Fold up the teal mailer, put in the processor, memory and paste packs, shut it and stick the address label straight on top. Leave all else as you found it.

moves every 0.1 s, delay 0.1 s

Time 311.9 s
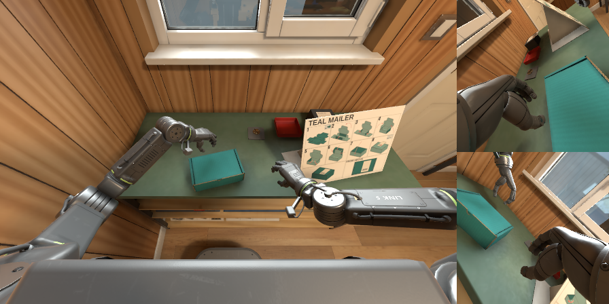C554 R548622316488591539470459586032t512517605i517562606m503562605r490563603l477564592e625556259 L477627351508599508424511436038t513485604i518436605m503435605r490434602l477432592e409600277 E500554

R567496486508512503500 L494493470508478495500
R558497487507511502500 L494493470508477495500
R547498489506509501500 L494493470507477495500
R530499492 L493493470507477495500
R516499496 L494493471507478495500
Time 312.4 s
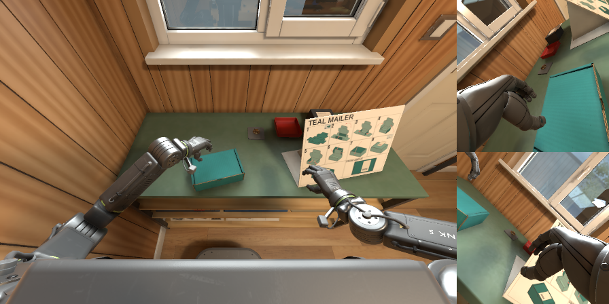C554 R570620312491587549483451585032t512517605i517562606m503562605r490563603l477564592e629549237 L475624340510597521448523418039t513486604i518435605m503435605r490434602l477432592e406607262 E500554

L494493471508477496500
L494493471508477496500
L494493471508477496500
L494493472507479496500
L495495480505485497500
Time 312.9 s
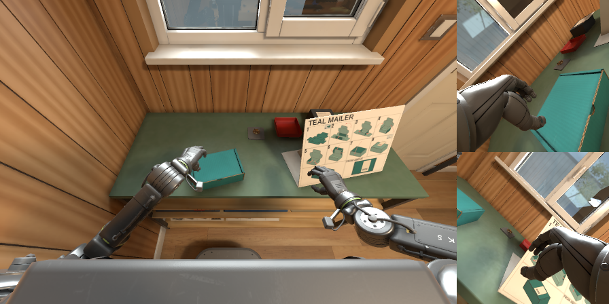C554 R572620312492587549484450585032t512517605i517562606m503562605r490563603l477564592e629549236 L473621329508594534476535409039t513486604i518435605m503435605r490434602l477432592e412614245 E500554

hold
L498500495501496500500
hold
hold
hold
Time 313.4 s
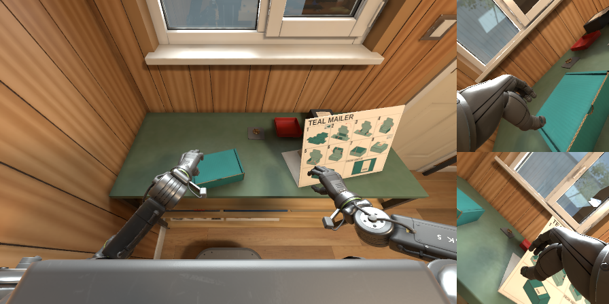C554 R572620312492587549484450585032t512517605i517562606m503562605r490563603l477564592e629549236 L472620327506593537484537409039t513486604i518435605m503435605r490434602l477432592e414616240 E500554

hold
hold
R498499499 L498499499
hold
R498499499500500501500 L498500499
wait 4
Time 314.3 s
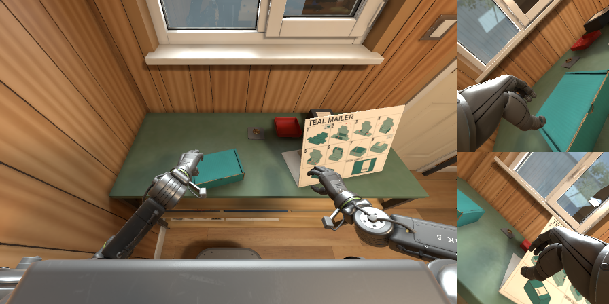C554 R572620312491587549485450585032t512517605i517562606m503562605r490563603l477564592e629549236 L472620327506593537484537409039t513486604i518435605m503435605r490434602l477432592e414615240 E500554

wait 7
B498497503
B495492508
R500499499 B491487513
B488482518
B486477522
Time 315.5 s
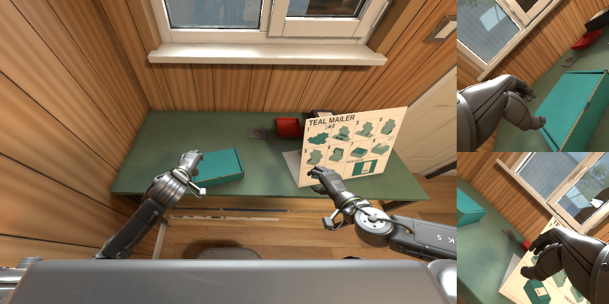C554 R572620312491587549485450585032t512517605i517562606m503562605r490563603l477564592e629549236 L472620326506593537484537409039t513486604i518435605m503435605r490434602l477432592e415615240 E500554

B483473527
B480469531
B478464535
B476460539
L501499499 B474457542
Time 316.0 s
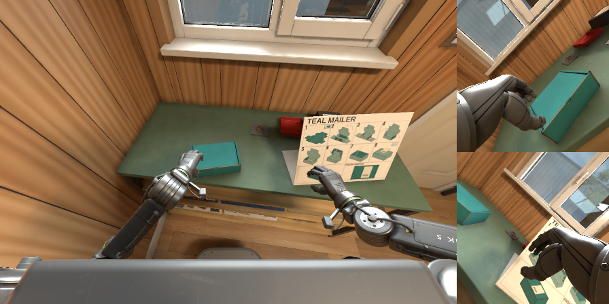C554 R572620312491587549485450585032t512517605i517562606m503562605r490563603l477564592e627549236 L472620327506593537484537409039t513486604i518435605m503435605r490434602l477432592e413615243 E500554

B472453546
B470449549
B468447552
B467444554
B466442557
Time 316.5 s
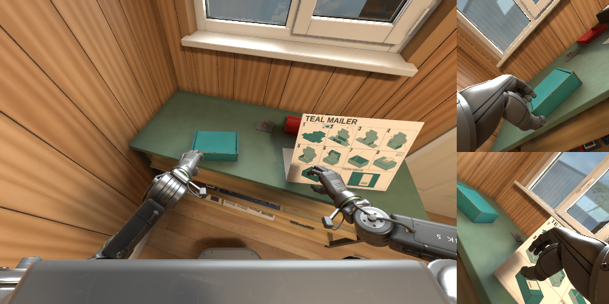C554 R572620312491587549485450585032t512517605i517562606m503562605r490563603l477564592e629549237 L472620327506593537484537409039t513486604i518435605m503435605r490434602l477432592e415615240 E500554

B465440559
B464438560
B463437561
B462436561
B462436562
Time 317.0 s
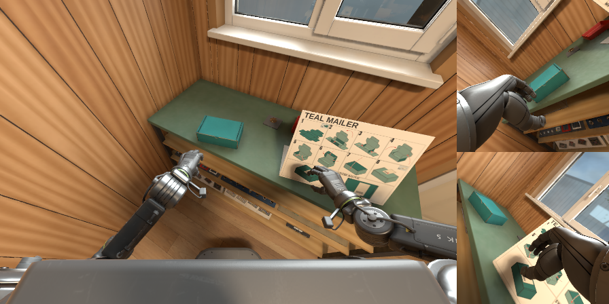C554 R572620312491587549485450585032t512517605i517562606m503562605r490563603l477564592e629549237 L472620327506593537484537409039t513486604i518435605m503435605r490434602l477432592e414615240 E500554

B463436562
B463436562
B463437561
B464438560
B465439559
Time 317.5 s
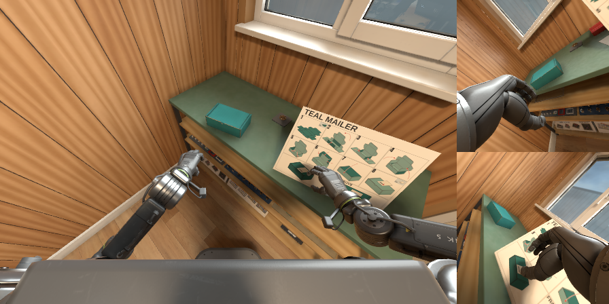C554 R572620312491587549485450585032t512517605i517562606m503562605r490563603l477564592e629549237 L472620327506593537484537409039t513486604i518435605m503435605r490434602l477432592e414615241 E500554

B466441557
B467444554
B468447552
B469450550
B471453546
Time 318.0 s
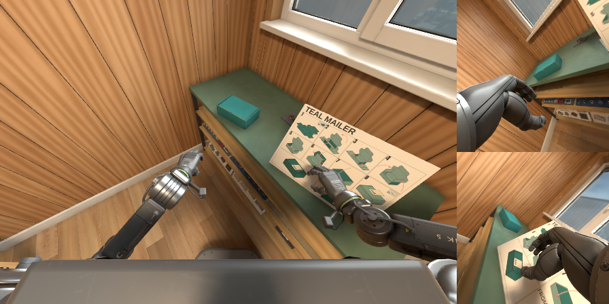C554 R571620312491587549485450585032t512517605i517562606m503562605r490563603l477564592e628549237 L472620327506593537484537409039t513486604i518435605m503435605r490434602l477432592e414615240 E500554

B474456543
B476459539
B478464535
B480468531
B483473528
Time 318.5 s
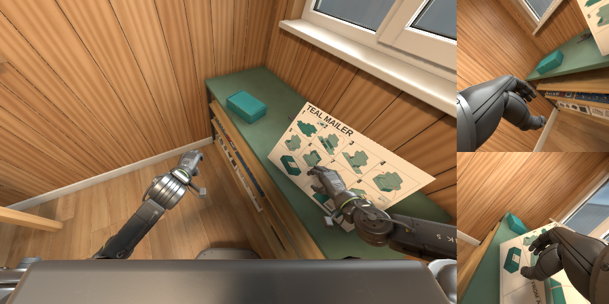C554 R571620312491587549485450585032t512517605i517562606m503562605r490563603l477564592e628549237 L471620327506593537484537409039t513486604i518435605m503435605r490434602l477432592e414615240 E500554

B485477523
B488482518
B491486513
B495491509
hold
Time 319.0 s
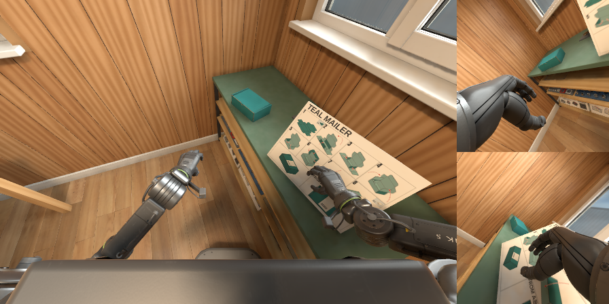C554 R571620312491587549485450585032t512517605i517562606m503562605r490563603l477564592e628549237 L471620327506593537484537409039t513486604i518435605m503435605r490434602l477432592e414615241 E500554

hold
hold
hold
hold
hold
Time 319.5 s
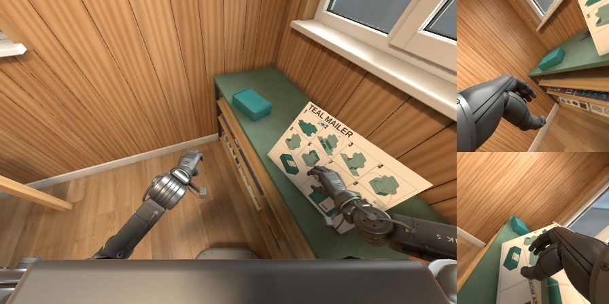C554 R572620312491587549485450585032t512517605i517562606m503562605r490563603l477564592e629549236 L472620327506593537484537409039t513486604i518435605m503435605r490434602l477432592e414615240 E500554

hold
R497500501500499499500
R495501504499498497500
R493502507499497495500
R491503509498496494500
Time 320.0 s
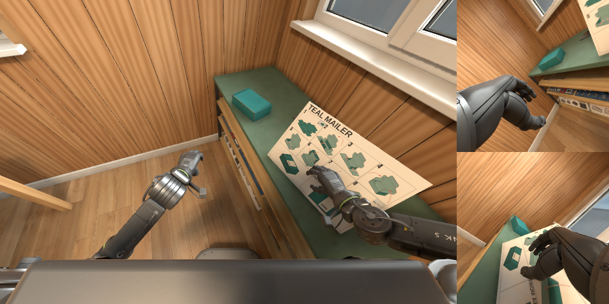C554 R571621313492587548482451585032t512517605i517562606m503562605r490563603l477564592e629550238 L472620327506593537484537409039t513486604i518435605m503435605r490434602l477432592e414615240 E500554

R487505512497495493500
R482506514496494492500
R476508515496493491500e496515530
R470509516495492491500e494522530
R464510515494490492500e491529529
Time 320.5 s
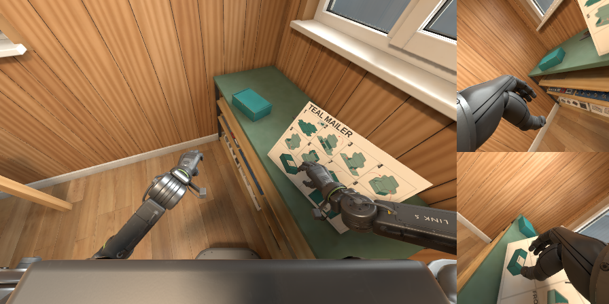C554 R564623319498590544470458586032t512517605i517562606m503562605r490563603l477564592e628554248 L472620327506593537484537409039t513486604i518435605m503435605r490434602l477432592e414615240 E500554

R458510514492489493500e489535527
R452510511491488495500e486541525
R448508508490488498500e482548520
R446506504489487501500e479552514
R446503501489487504500e475557505
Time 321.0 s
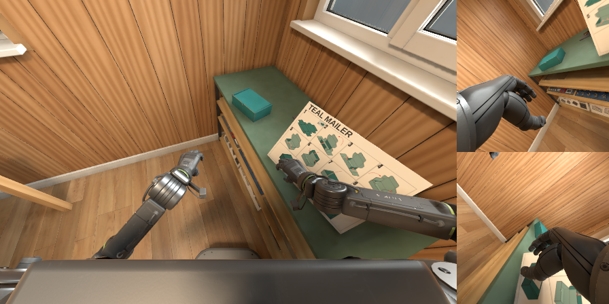C554 R546628323498595531454471584032t512517605i517562606m503562605r490563603l477564592e622570258 L472620327506593537484537409039t513486604i518435605m503435605r490434602l477432592e414615240 E500554

R449500498488487507500e472560496
R455497496488487511500e469562485
R464494494489488515500e466561473
R476492493491490518500e464559461
R490491492493493521500e461553450
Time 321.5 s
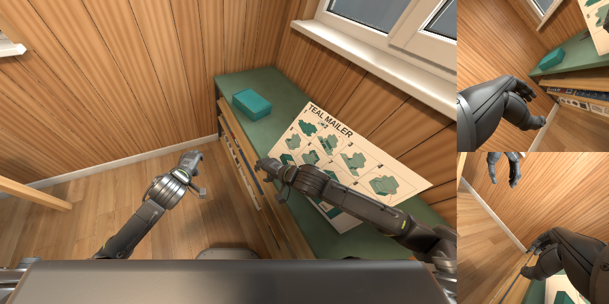C554 R529628321483597515444478580032t512517605i517562606m503562605r490563603l477564592e613589255 L472620327506593537484537409039t513486604i518435605m503435605r490434602l477432592e414615240 E500554

R506491491496496523500e459547440
R524493490499500523500e457538432
R541497486502504522500e456529426
R557501481505509520500e455518422
R571505473508514517500e455508420
